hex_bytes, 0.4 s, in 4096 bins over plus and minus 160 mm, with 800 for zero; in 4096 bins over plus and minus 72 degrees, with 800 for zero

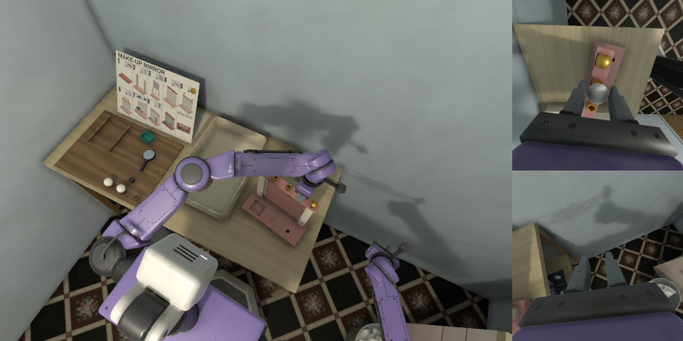R 503 1010 207, 45 71 54, 77 1 -64, 30. L 201 873 352, 0 100 0, -57 0 -82, 43. Base. Camera 1935, 4 89 45, 100 -4 0

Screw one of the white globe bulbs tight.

800800800800800800AF88018018017FE8023028B6800800800
